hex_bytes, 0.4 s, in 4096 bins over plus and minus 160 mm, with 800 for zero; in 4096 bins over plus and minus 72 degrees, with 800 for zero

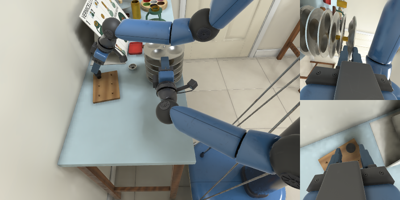R -275 535 625, -52 85 10, 18 0 98, 52. L 27 454 531, 1 -2 100, 0 -100 -2, 16. Base. Camera 1442, -5 79 61, 100 6 0

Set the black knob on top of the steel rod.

7877FC84B8078037F573380382F687800800800D5B800800800
